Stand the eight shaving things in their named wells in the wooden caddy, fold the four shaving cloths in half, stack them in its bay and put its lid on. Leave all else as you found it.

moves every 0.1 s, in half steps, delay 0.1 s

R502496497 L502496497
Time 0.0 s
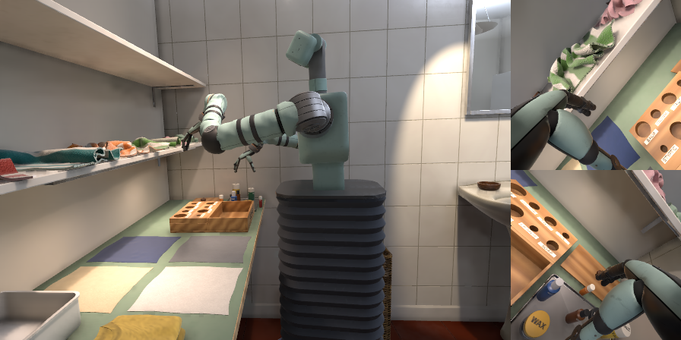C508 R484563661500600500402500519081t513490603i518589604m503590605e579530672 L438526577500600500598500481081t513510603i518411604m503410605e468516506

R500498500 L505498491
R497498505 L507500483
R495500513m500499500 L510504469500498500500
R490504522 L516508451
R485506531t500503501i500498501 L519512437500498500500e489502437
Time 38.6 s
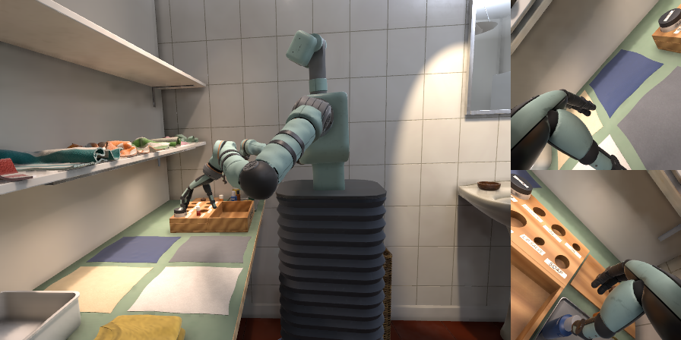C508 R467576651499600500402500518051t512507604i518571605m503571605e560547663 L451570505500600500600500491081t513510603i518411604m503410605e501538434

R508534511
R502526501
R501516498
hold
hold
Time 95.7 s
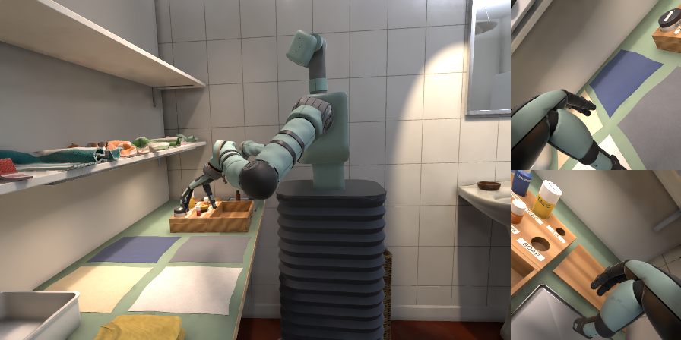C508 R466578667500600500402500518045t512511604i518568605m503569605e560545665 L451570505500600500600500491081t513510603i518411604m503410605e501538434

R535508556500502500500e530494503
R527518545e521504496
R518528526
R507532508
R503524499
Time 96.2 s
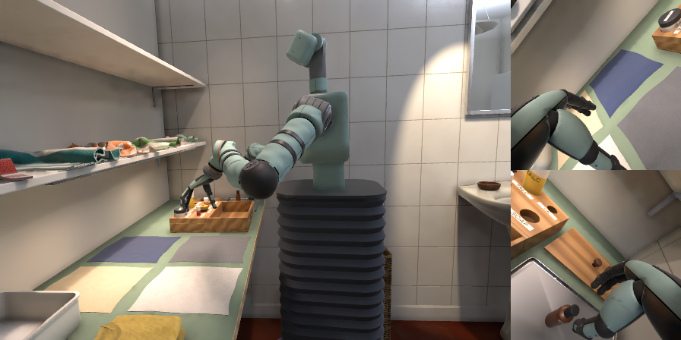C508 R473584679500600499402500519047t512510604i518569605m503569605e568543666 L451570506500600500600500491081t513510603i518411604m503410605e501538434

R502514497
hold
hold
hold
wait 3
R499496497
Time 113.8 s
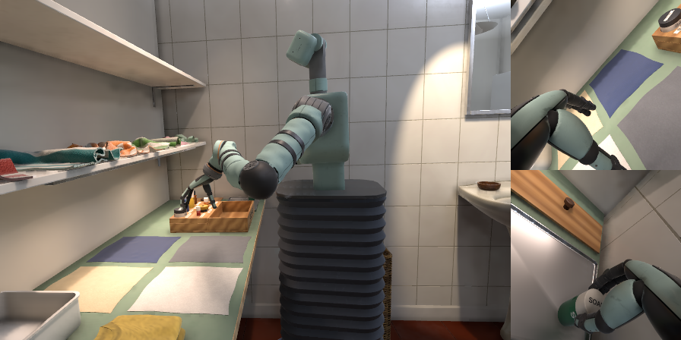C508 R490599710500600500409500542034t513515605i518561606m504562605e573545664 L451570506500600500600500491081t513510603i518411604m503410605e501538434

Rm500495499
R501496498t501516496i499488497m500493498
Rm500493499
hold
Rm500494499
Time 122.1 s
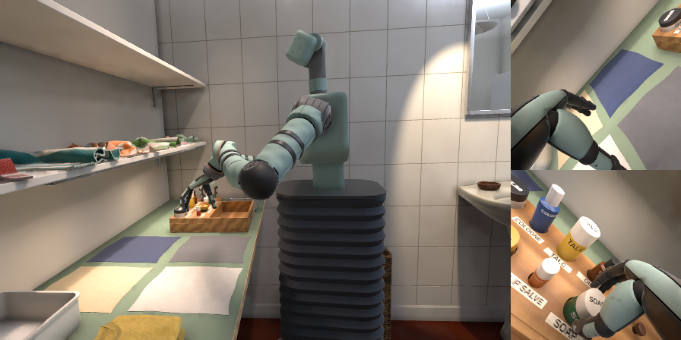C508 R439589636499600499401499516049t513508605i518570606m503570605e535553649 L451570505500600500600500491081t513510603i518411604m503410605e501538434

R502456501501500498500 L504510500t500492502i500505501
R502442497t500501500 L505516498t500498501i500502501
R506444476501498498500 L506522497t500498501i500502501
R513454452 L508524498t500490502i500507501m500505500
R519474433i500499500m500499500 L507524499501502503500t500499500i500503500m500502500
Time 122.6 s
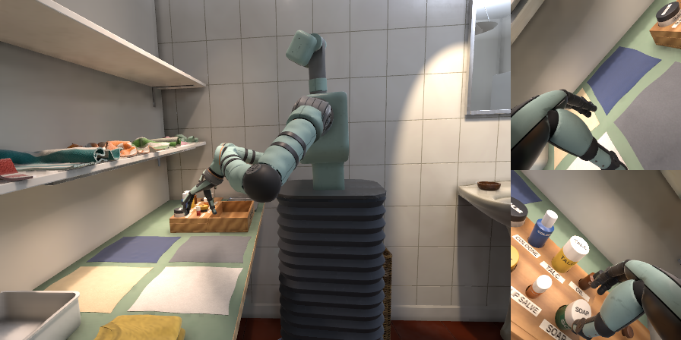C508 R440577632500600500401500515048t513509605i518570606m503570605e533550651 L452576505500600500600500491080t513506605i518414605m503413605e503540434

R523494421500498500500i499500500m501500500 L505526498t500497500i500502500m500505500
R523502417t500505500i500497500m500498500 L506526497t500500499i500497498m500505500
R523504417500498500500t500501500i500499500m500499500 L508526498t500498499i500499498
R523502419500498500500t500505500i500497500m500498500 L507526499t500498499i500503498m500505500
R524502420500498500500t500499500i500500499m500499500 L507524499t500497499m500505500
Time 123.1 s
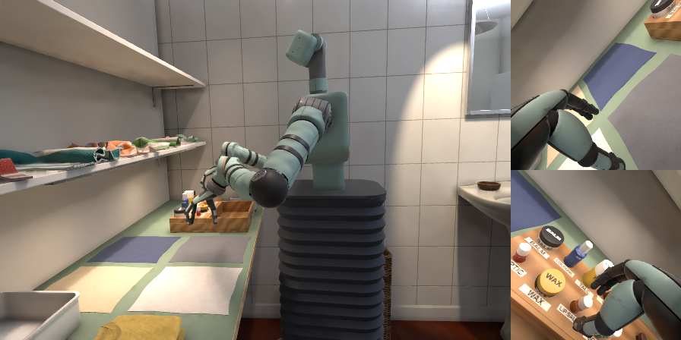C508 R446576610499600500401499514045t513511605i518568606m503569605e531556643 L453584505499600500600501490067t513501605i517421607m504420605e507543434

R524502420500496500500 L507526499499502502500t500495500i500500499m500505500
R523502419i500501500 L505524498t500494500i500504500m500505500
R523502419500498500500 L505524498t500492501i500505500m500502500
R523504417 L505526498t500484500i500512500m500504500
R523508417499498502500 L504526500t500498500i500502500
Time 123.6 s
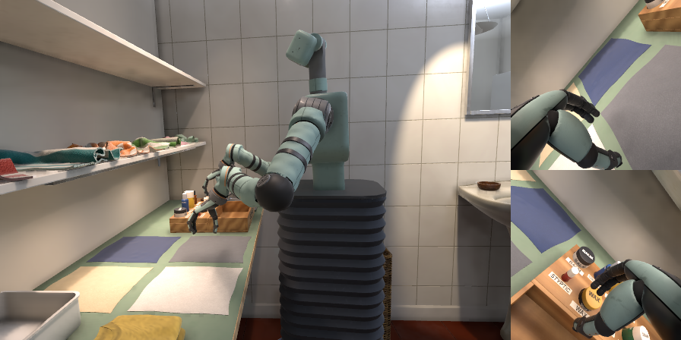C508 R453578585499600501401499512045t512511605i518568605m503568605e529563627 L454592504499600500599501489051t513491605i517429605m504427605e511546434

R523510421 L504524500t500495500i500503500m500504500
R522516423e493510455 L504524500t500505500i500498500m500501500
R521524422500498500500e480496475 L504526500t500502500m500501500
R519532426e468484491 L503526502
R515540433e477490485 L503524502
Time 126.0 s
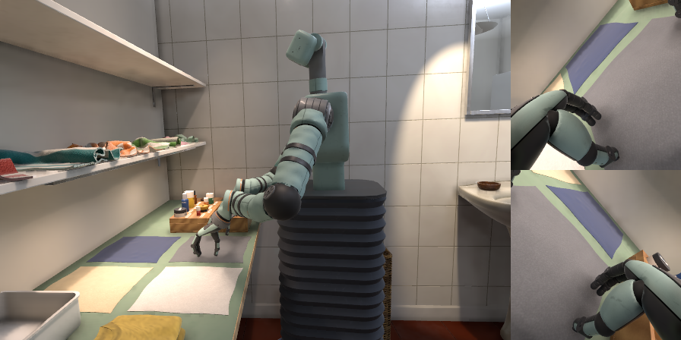C508 R460610554498600501401498510045t513511605i518568605m503568605e525564614 L455610504499600500599501489043t513489605i518432605m504433605e515552437

R502504501 L502504501
R502504501 L502504501
R503504502 L502502501
R503502502 L503502502
R502502501 L503502502
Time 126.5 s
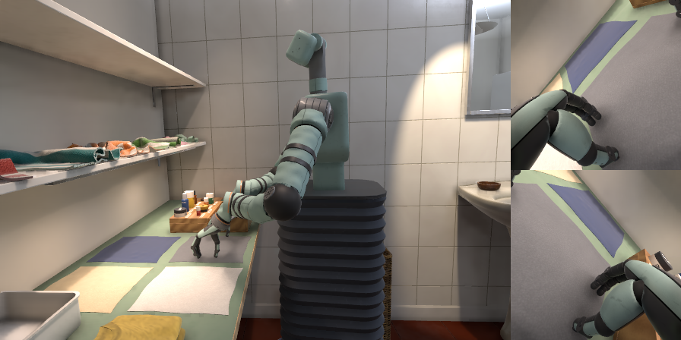C508 R460612554498600501401498510045t513511605i518568605m503568605e525564614 L455612504499600500599501489043t513489605i518432605m504433605e515552438

hold
L502500501
R501498503
R501500503
L501498503
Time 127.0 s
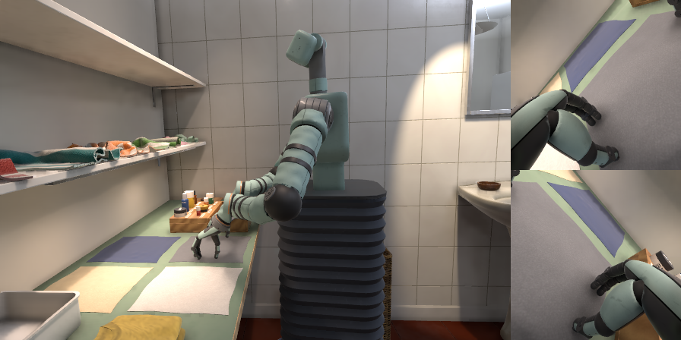C508 R460613554498600501401498510045t513511605i518568605m503568605e525564614 L455613504499600500599501489043t513489605i518432605m504433605e515553438

L501500503
R503498502
hold
R502498501
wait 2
R502498501 Lt500501500
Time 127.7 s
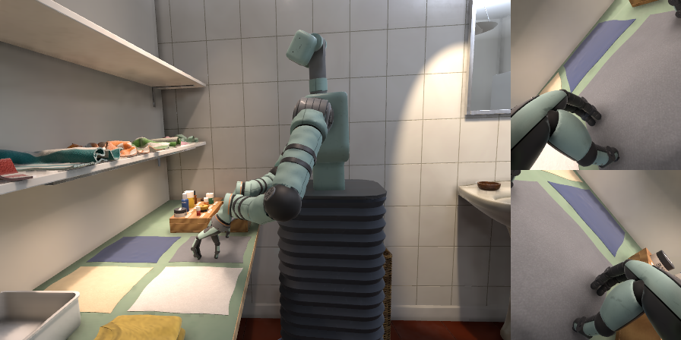C508 R460613554498600501401498510045t512511605i518568605m503568605e525564614 L455613504499600500599501489044t513489605i518432605m504433605e515553438

R502500501 L502500501
R502500501 Lt500501499
Rt501501500 Lm500499500
R502502501 L502502501
hold
hold
Lt500500501
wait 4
R502500501t501505500i500497500m500498500 L503500499t501495500i500503500m500501500
Rt502518497i500488499m500494499 Lt501484498i500510499m500505499
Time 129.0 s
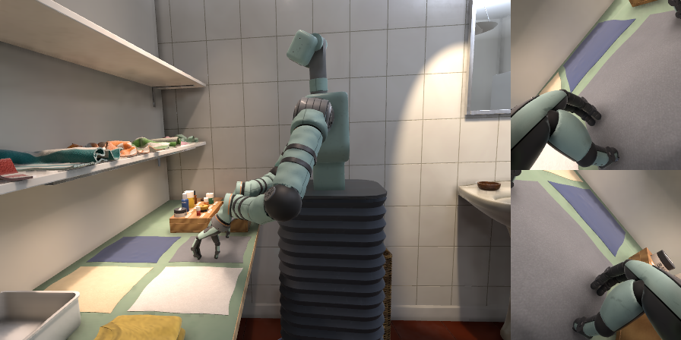C508 R460613554499600500401499510045t512511604i518568605m503568605e525564614 L455613504499600500599501489044t512489604i518432605m504432605e515553438

Rt503530492i499481496m500490498 Lt502474494i500517497m500509498
Rt503531491i499481495m500489497 Lt502473493i500516496m500510498
R499500502t501519494i500487496m500490498 Lt502482495i500512497m500509499
R502500501t498481505i501511503m500503502 L501498503t500497500i500504500
Rt498474507i501516504m500507503 L503500502t499505503i500499502m500503501
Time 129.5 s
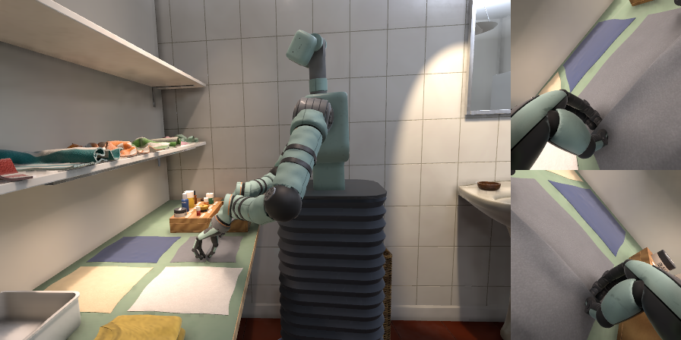C508 R460614554498600501401498510003t515538598i517550602m503556603e525564614 L455614504499600500599501489005t514463599i518450602m504442603e515553438

R502496501t498473505i501516503m500509502 L504496500m500503501
R501500503t499485502i500511502m500508502 Lt499503502i500500501
Rt499489501i500503500m500504501 Lt500500501i500502500m500504500
Ri500498499m500501500 Lt500498500i500503500
Rt500492500i500497499 Lt500497499i500503499m500503499
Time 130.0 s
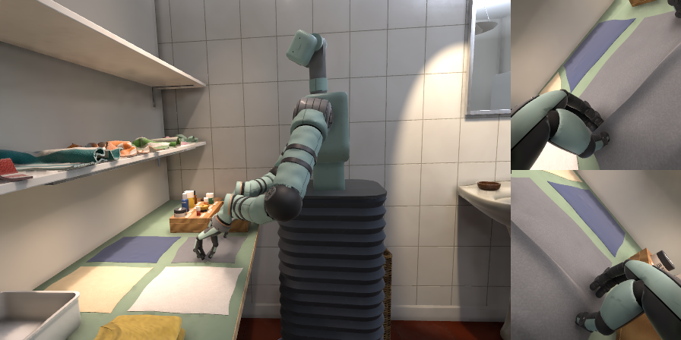C508 R460613554498600501401498510036t513517604i518567606m503564605e525564614 L455613504498600500599502489007t513468602i518450604m504446604e515553438

L502498501t500499500i500501500m500502500
Ri500499500m500499500 Lt500501500
Lt500502501i500499501
Lt500503501
Lt500495499i500503499m500503500
L502500501t502484494i499510496m500507498
R503504502t500495501 L502502501t503477489i499515493m500510497
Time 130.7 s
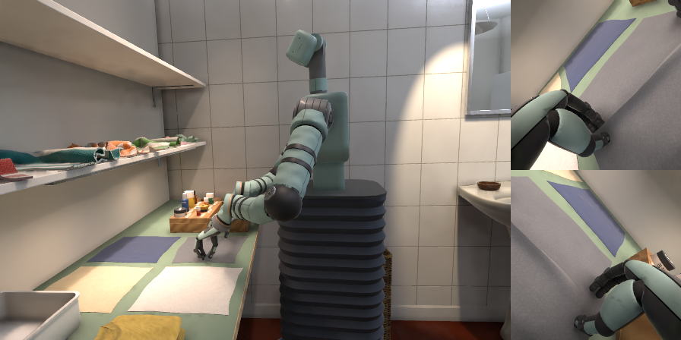C508 R460613554498600501401498510037t513514604i518563605m503563605e525564614 L455613504498600500599502489004t514467603i518452604m504449604e515553438

Rt500496501 Lt502480490
Lt502483492i500512495m500506498
L502502501t501486494i500510496
Lt501490497i500507498m500502500
Lt500494498i500505499m500501500
R503504502 Lt500497499i500503499
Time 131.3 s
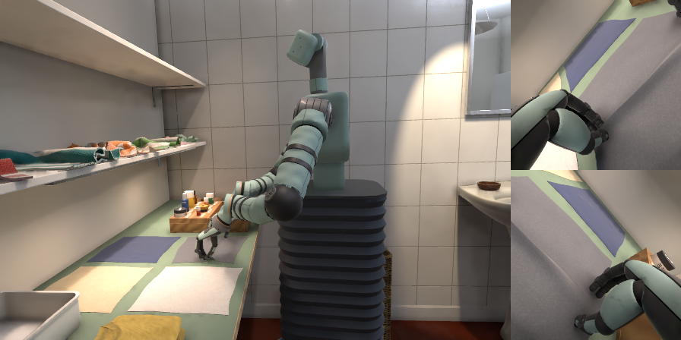C508 R460613554498600500401498510036t513515605i518563605m503563605e525564614 L455613504498600500599502489000t514466603i517453604m503453604e515553438

Rt499496500 Lt500498500i500502500m500500501
Lt499500500i500501500
Lt499501501m500499501
Rt500497501 Li501500500
L502502501t499502501
hold
Li500500501
Lt499503501
L502502501
L502502501
R503502502
Rt500504500i500496500m500496500 Lt500494498i500504498m500502499
R502504501t501513497i500493499m500496499 Lt501484493i499511495m501506498
Rt502526493i499485497m500492498 Lt503474486i499518491m501509496
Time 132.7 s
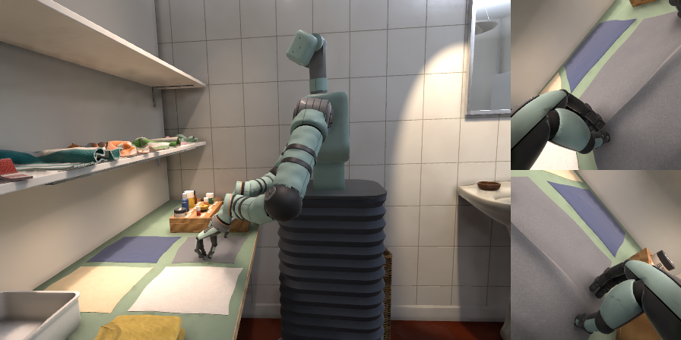C508 R460613554499600500401499510035t513515605i518563605m503563605e525564614 L455613504498600500599502489001t513467604i518454605m503453605e515553438

Rt504535486i499480493m500489496 Lt503471484i499519490m501510495
R501500503t503529488i499483494m500489497
R502498501t502516492i500488496m500491498
R502500501t501513494i500490497 Lt504472484
Rt501510496i500491497 Li499519490
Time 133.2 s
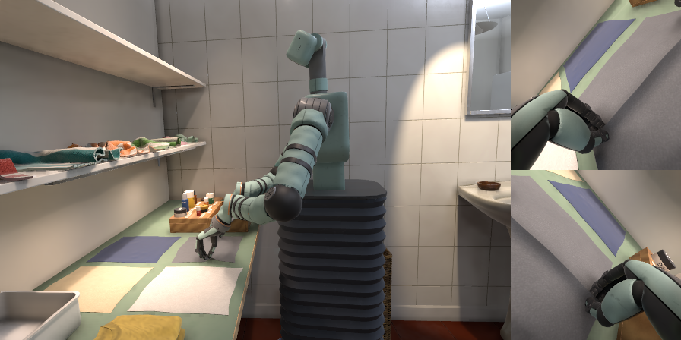C508 R460614554498600501401498510000t514538599i517549602m503552603e525564614 L455613504499600500599501489000t513465603i517454605m505454604e515553438

Rt500505499i500494499m501497500
R502502501t500501501i500496500m500498501 L502504501
Rt499498502i500498501m500499501
Rt499497502i500499501 L502502501
Ri500499500m500499500
Rt499498501
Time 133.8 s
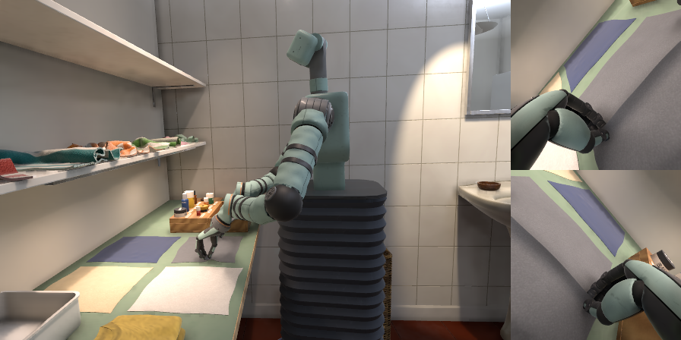C508 R460613554498600501401498510002t514535602i518548604m503550604e525564614 L455613504498600500599502489000t514465603i519455605m505454604e515553438

Rt500506498i500496499m500497500
R503502499t501516493i499489496m500493498
Rt503524487i499483492m501490496
hold
R503502502t503524486m501491496
Ri500483492
Rt503525486
Ri500482492m500490496
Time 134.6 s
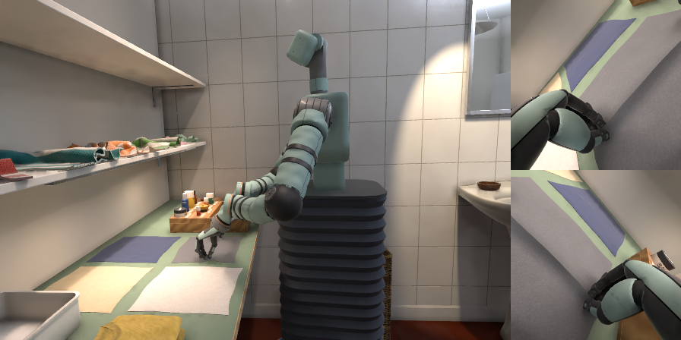C508 R460613554498600501401498510000t514536602i516547604m504548604e525564614 L455613504498600500599502489000t514465603i519455605m505454604e515553438

hold
hold
Ri500481491
Rt503526486m500490496
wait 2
R502498501500500500500 L502498501
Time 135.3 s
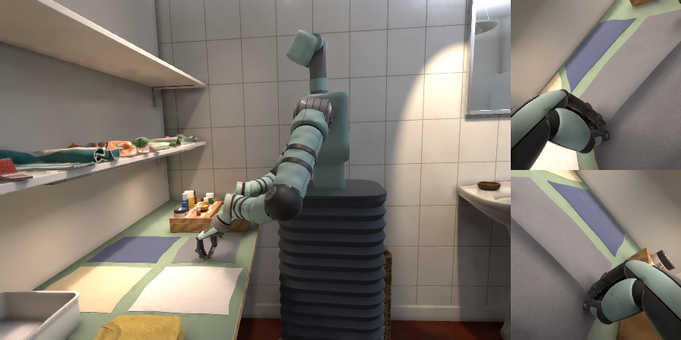C508 R460613554498600501401498510000t514535603i517547604m503547605e525564614 L455613504498600500599502489000t514465603i519454605m505454604e515553438

Rt503527485m501490495
hold
hold
R502496501 L502496501
hold
R502498501i499480490
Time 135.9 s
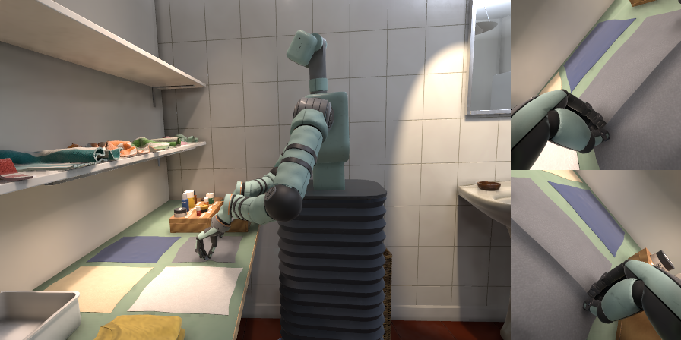C508 R460613554498600501401498510000t514536603i517548605m504547605e525564614 L455613504499600500599501489000t514465603i519454605m505454604e516553438

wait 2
Rt502523488i499484492m500492496 Lt502476487i498516492m499506497
Rt500505497i500498498m499503499 Lt500494496i498501498m499495500
Rt499483502i500514501m499516501 Lt499516501i500484501m499486501
Rt499475502i500520501 Lt499524502i501480501m500483501
Rt499473502i500521501m500516501 Lt499527502i501478501m500484501
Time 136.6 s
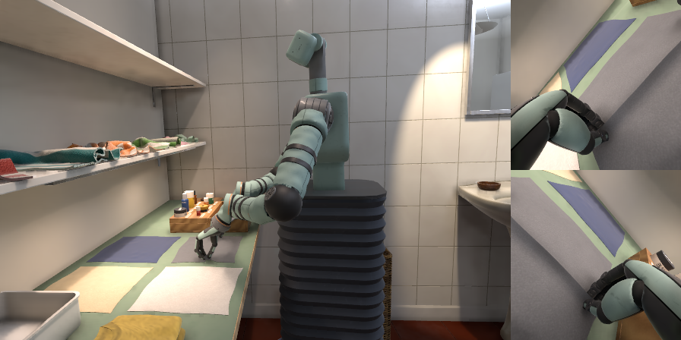C508 R460613554498600501401498510010t514531603i518553605m503555605e525565614 L455613504499600500599501489010t513469603i517448605m504446605e516553438

Ri500511500m500512500 Lt500515501m500488501
Rt499488500m500506500 Lt500509500i500494500m500494500
Rt499492499 Lt500505500i501500500
Ri500499500 Lt500504499i500502500m500498500
hold
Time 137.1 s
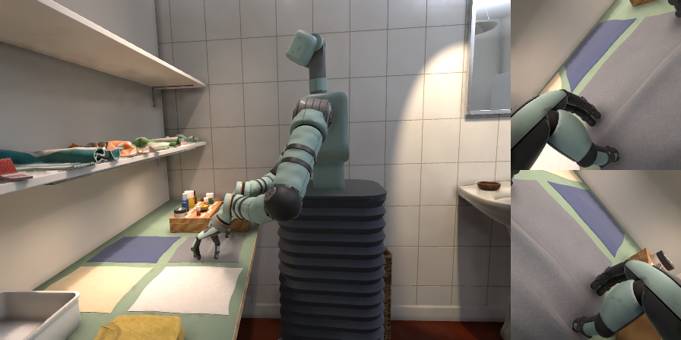C508 R460613554498600501401498510047t513509604i518568605m503568605e525564614 L455613504499600500599501489045t512490605i518431605m504433605e515553438

Rt500499500m500499500 Lm500499500
Rt501510500i500495499m500497499 Lt501500500
Rt501518499i500491499m500495499 Lt500498501
Rt502523497i499488498m500493498 Lt500497501
Rt500498501i500504501m500502501
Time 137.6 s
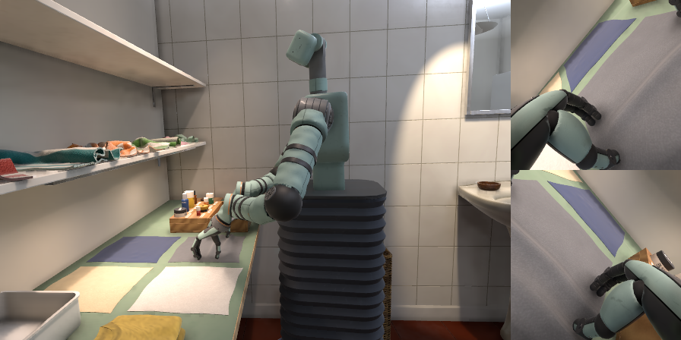C508 R460613554498600501401498510039t513513604i518564605m503566605e525565614 L455613504499600500599501489047t513492604i518432605m504432605e516553438

Rm500504501 Lt500497500
Rt499487502
Rt499491500 Lt500497500
Rt500493500
Rt500493500
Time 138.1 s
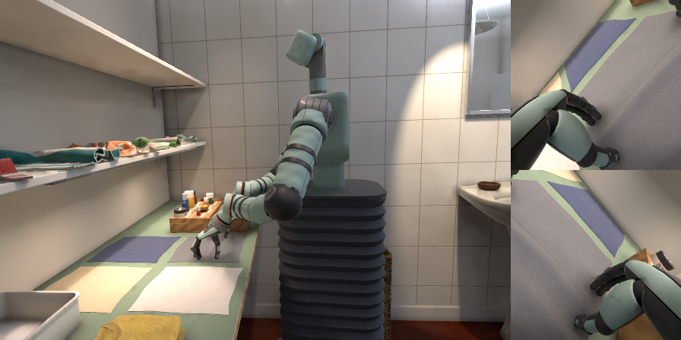C508 R460613554498600501401498510041t513514604i518567606m503567605e525564614 L455613504499600500599501489045t512490604i518432605m504432605e516553438

Lt500497500
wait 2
R502500501 L501500503t501498500
R502502501500500500500
R502498501 L501496503
R502492501 L501492503
R502488501t500498500 L499488502
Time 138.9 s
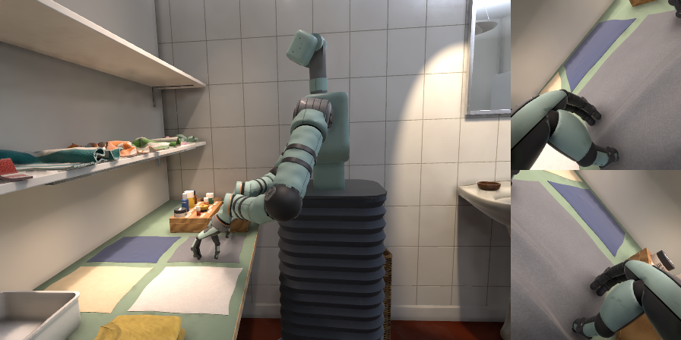C508 R460613554498600501401498510046t513509604i518567606m503567605e525564614 L455613504499600500599501489043t513488605i518432605m504432605e515553438

R501484503t500501500 L499486502t500501500
R496488503t500503500 L496490503
R490492501 L492494502
R488496500 L490498501
R490500501 L490500501
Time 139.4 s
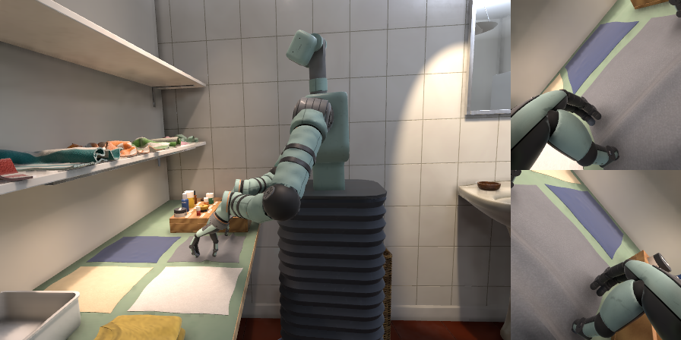C508 R458611554498600501401498510045t513510604i518567606m503568605e524564613 L453611504499600500599501489044t513488605i518432605m504432605e514552438

R495504502 L495504502502500501500
R497506501 L499506502
R500506500 L502504501
R502504501 L503504502
hold
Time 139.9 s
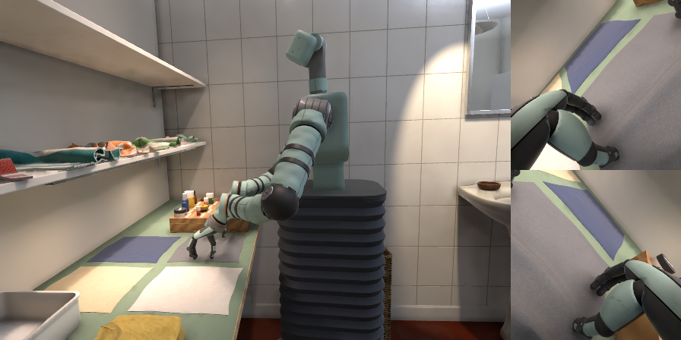C508 R457612554498600501401498510044t513510604i518567606m503568605e523563613 L452613504498600501599502489044t513488605i518432605m504432605e514553439

R501500503 L502502501t500501500
hold
R502498501
Lm500501500
hold
Lt500501500
Rt500501500
R502500501 Lt500502500
Rt499501500
hold
R502502501
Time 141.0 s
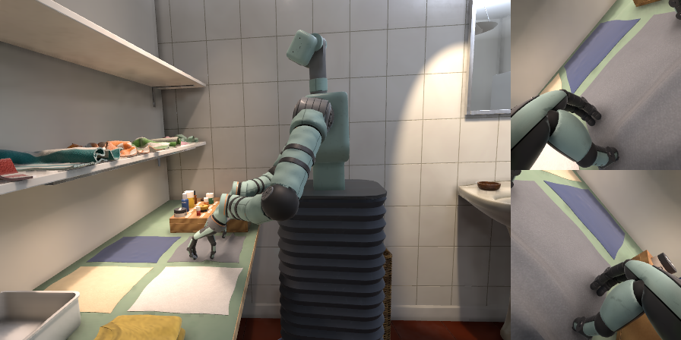C508 R457613554498600501401498510044t513511604i518567606m503568605e523563613 L452613504498600501599502489044t513489604i518432605m504433605e514553439

Rt500505500i500495500m500495500 Lt500496500i500505500m500505500
Lt500495500
R501500503i500495500m500495500 Li500505500
Rt500505500i500494500m500495500 L502500501i500505500m500505500
Ri500494500m500495500 Lt500495500i500505500m500505500
R499502502t500501500i500494500m500495500 L500502500i500505500m500505500
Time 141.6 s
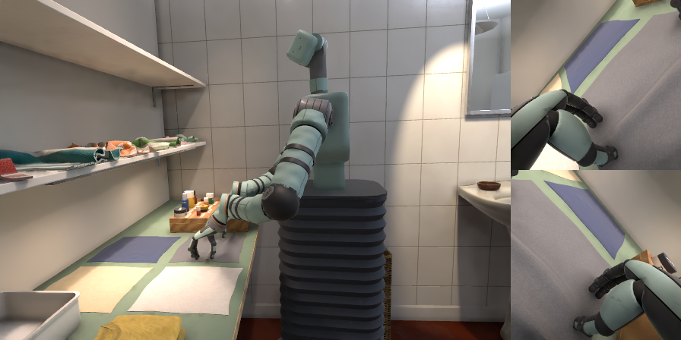C508 R457613554499600501401498510035t513512605i518560606m503561605e523563613 L452613504499600501599502489035t512487604i518440605m504439605e514553439

Ri500493500m500495500 Li500505500m500505500
Ri500493500m500495500 Lt500495500i500505500m500505500
Rt500501500i500493500m500495500 Lt500494500i500506500m500505500
Ri500492499m500495500 Lt500497500i500506500m500505500
Ri500491499m500495500 Lt500499500i500506500m500505500
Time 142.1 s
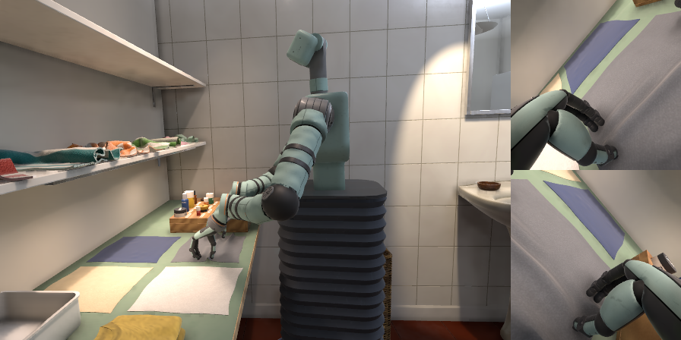C508 R457613554498600501401498510030t513512605i518554606m503554605e523563613 L452613504499600501599501489029t512487605i518445606m504445605e514553439

Ri500497499m500494500 Li500506500m500505500
Rm500494500 L502502501i500507500m500505500
Rm500494500 Li500508499m500505500
R503500502m500494500 Li500505499m500505500
Rm500494500 L503502502i500503499m500505500
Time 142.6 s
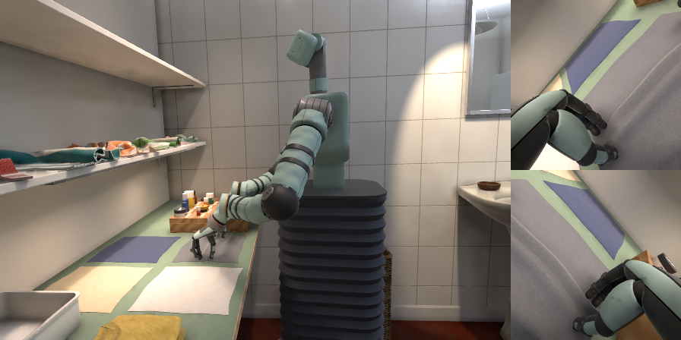C508 R457613554498600501401498510023t513512605i518550605m503546606e523563613 L452613504498600501599502490023t512487605i518452606m504452606e514553439

R502502501m500494500 Lm500505500
Rm500494500 Lm500506500
Rt500511499i499495499m500498499 Lm500506500
Rt502525495i499487495m501495496 Lm500504500
Rt503536489i499480491m501492494 L504504500t501483497i499510496m500504497
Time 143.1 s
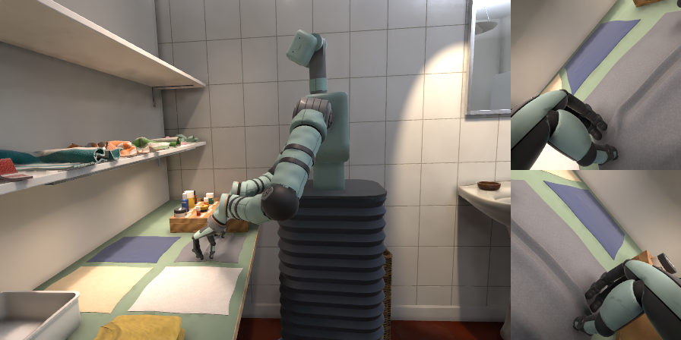C508 R457613554498600501401498510017t513514605i517548605m503539605e523563613 L452613505498600501599502489018t512487605i518453606m504458606e514553439

Rt504535487i499481490m501491494 Lt503470492i499518492m500507495
Rt503525489i499485493m501491496 Lt504462486i498522488m501510493
Rm501490496 Li499516491
R502500501t503526488i499484492m501489495 Lt504472488i499516492m501508496
Rt503528487i498482491
